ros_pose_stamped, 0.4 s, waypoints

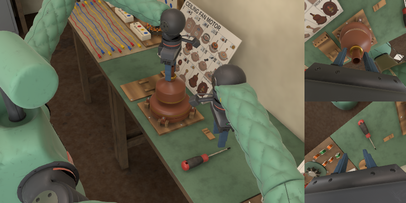R 574 -195 198, 0 0 -100, 36 93 0, 46. L 610 159 194, 0 0 -100, -72 -69 0, 50. Camera 59 -757 963, 35 68 -65, 89 -46 -1
right_pose: {position: {x: 0.5738, y: -0.1951, z: 0.1984}, orientation: {x: -0.184, y: -0.983, z: 0.001, w: 0.002}}
right_gripper: {position: 0.0461}
left_pose: {position: {x: 0.6100, y: 0.1587, z: 0.1945}, orientation: {x: -0.920, y: 0.393, z: 0.002, w: 0.000}}
left_gripper: {position: 0.0502}

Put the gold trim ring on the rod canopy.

right_pose: {position: {x: 0.5738, y: -0.1952, z: 0.1984}, orientation: {x: -0.184, y: -0.983, z: 0.001, w: 0.002}}
left_pose: {position: {x: 0.6099, y: 0.1676, z: 0.2433}, orientation: {x: -0.923, y: 0.384, z: 0.002, w: 0.000}}
